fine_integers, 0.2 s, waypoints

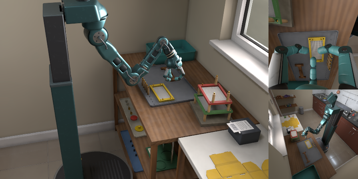R 516 18 157, 0 -1 -100, -86 51 0, 28, tips 0 -22 136, 19 11 136, -19 11 136. Base. Camera -92 -1473 1056, 21 83 -52, 97 -24 0
51622,1847,15688,15551,-27221,32,2778,0,-2241,13647,1936,1118,13616,-1889,1090,13613,0,0,0

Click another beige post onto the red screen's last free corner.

49133,6698,14181,16713,-26498,-96,2792,0,-2234,13647,1980,1139,13618,-1876,1136,13606,-6,0,0
